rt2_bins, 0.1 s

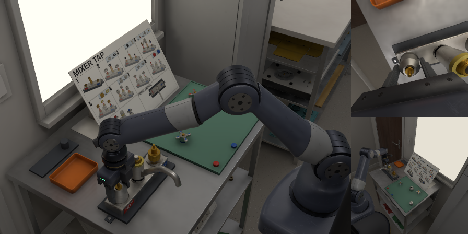R 498 396 923, 0 0 -100, 14 -99 0, 56. Base. Camera -145 928 1917, 48 -59 -65, -77 -64 1

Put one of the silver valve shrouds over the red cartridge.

0 128 128 128 128 128 128 112 128 128 128
